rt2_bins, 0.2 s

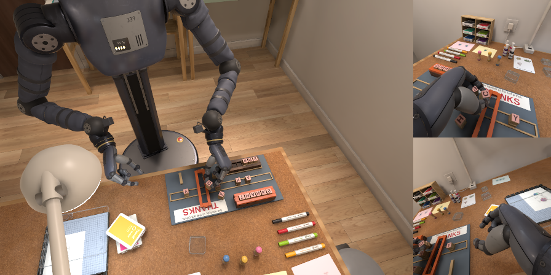R 439 -149 125, 54 61 -57, 75 -66 0, 15, tips 15 26 124, 15 67 125, 6 43 74, -10 40 66, -21 39 60. L 555 69 78, 28 -61 -74, -94 -35 -6, 5, tips 15 -33 124, 17 -61 125, 7 -45 63, -10 -42 56, -22 -42 51. Base. Camera 864 -123 811, -53 30 -79, 49 87 0

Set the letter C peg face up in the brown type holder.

0 128 128 128 128 128 128 217 128 128 128 128 128 128 128 128 128 128 128 128 128 128 128 120 150 126 133 127 171 255 128 128 128 128 128 128 128 128 128 128 128 128 128 128 128 128 128 128
